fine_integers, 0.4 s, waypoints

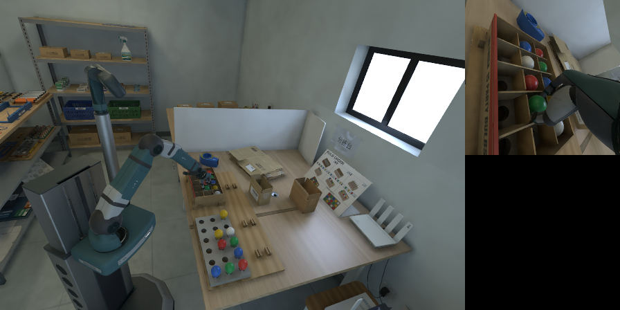R 205 593 844, 12 -1 -99, 9 100 0, 25, tips 14 19 125, 15 73 126, 6 45 63. Base. Camera 692 -426 1761, -27 82 -51, 93 37 10
20517,59298,84408,1403,30161,-80,2464,1415,1918,12461,1472,7294,12551,646,4468,6263,0,0,0

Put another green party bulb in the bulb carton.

20521,59328,84660,1378,30177,-81,3098,1430,1551,12466,1458,7682,12562,647,4470,6254,-14,0,0
